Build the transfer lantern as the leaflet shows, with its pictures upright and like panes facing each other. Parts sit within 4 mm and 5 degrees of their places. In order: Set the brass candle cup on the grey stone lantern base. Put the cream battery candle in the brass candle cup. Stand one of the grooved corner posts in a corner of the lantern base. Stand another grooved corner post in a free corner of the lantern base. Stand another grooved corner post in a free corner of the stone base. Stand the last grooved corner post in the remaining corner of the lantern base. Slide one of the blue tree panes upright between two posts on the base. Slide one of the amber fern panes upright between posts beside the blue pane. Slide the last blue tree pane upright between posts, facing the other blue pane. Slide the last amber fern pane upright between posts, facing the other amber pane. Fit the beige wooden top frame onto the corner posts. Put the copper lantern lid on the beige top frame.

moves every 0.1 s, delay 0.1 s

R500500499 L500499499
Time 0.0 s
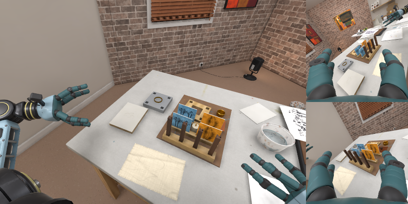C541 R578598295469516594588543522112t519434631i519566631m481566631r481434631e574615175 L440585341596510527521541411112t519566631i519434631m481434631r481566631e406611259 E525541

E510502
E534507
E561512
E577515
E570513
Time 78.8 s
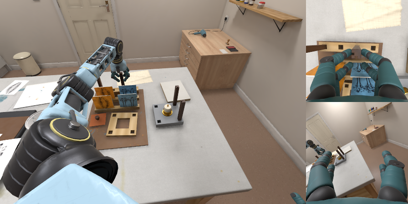C545 R596596265502516599590543491112t519434631i519566631m481566631r481434631e551613153 L454622422497597526599500513017t519515631i519482631m481484631r481518631e437576334 E545545

Lt500499500i500499500m500505500r500496500
Lr500496500
Lt500501499r500496500
Lt500497499i500502499r500499500
L500495498t500488495i500517494m500514493r500487494
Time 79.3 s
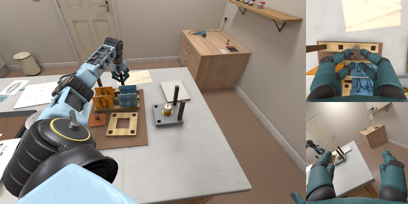C545 R596596265502516599590543491112t519434631i519566631m481566631r481434631e551613153 L454622422497597526599500513017t519514631i519481631m481489631r481512631e437576334 E545545

L500489498t500480491i500529486m500526485r500476486
L500476498t500476487i500536480m500531479r500470480
L500461498t500478488i500534481m500525483r500475484
L502445495500503500500t500479489i500533481m500524484r500477485
L504432492500508500500t500480490i500532483m500523485r500477486
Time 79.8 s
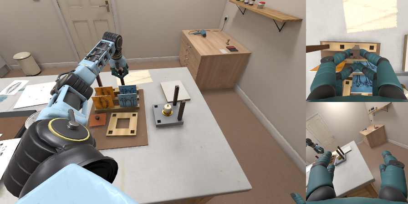C545 R596596265502516599590543491112t519434631i519566631m481566631r481434631e551613153 L454617422497596526599500513011t519511630i519483631m481496628r481506628e436574334 E545545

L507429486499516501500
L510434480499525501500m500522485r500478486
L515448474498534502500i500531483e489483498
L518465469498543502500t500481490m500522486r500478487e482487494
L521480466498548503500e481491493
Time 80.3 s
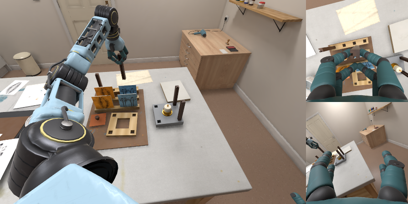C545 R596596265502516599590543491112t519434631i519566631m481566631r481434631e551613153 L458590416503597526599501484011t519511630i519483631m481496628r481506628e434567336 E545545

L523490464498552503500
L525495464498553503500
L526498465499553503500
L526499465499553502500
L527500465499553502500
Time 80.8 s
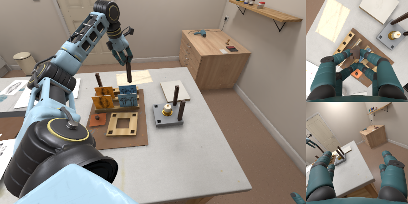C545 R596596265502516599590543491112t519434631i519566631m481566631r481434631e551613153 L467586403513597518565506424011t519511630i519483631m481496628r481506628e427564332 E545545

L528499466500553502500
L529500466500553502500
L530500467501553502500e503500502
L531500467501553502500e505500503
L532503466502554501500
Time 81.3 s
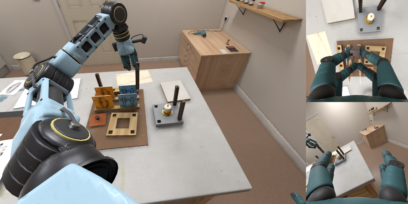C545 R596596265502516599590543491112t519434631i519566631m481566631r481434631e551613153 L478586392518598508505508400011t519511630i519483631m481496628r481506628e426564331 E545545

L533508466502554501500
L534515466502553500500e508506504
L534523466502553500500e507507503
L534530466502552500500
L533534466502552499500
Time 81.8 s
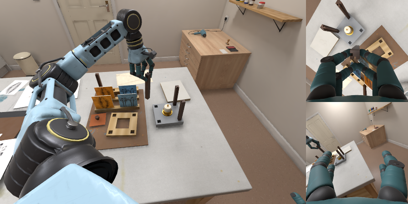C545 R596596265502516599590543491112t519434631i519566631m481566631r481434631e551613153 L490590379518598498437510423011t519511630i519483631m481496628r481506628e428565333 E545545

L531537468502548499500
L527538472501541499500
L521536477501532499500
L515533483501523499500
L509526489501514499500
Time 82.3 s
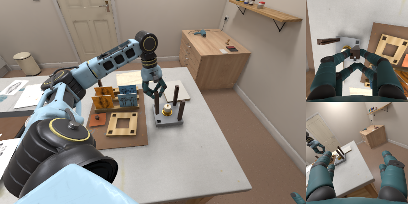C545 R596596265502516599590543491112t519434631i519566631m481566631r481434631e551613153 L503606366514598489403512479011t519511630i519483631m481496628r481506628e432571333 E545545

L504519494
L501512497
hold
hold
hold
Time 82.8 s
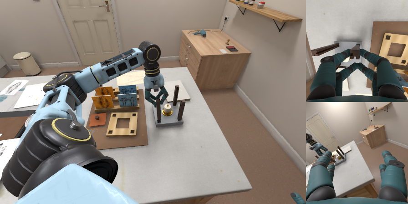C545 R596596265502516599590543491112t519434631i519566631m481566631r481434631e551613153 L505613364514598489402512488011t519511630i519483631m481496628r481506628e432574333 E545545

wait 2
L499502498500500499500
L499504498501500498500
L498506497501500497500
L498506497502500496500
L498506496502500496500
L498505497
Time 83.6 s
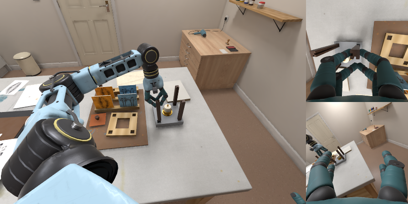C545 R596596265502516599590543491112t519434631i519566631m481566631r481434631e551613153 L504615364517598490402515488011t519511630i519483631m481496628r481506628e430573332 E545545

L498504497
L498502497
L497501496
L497501495
L497501494
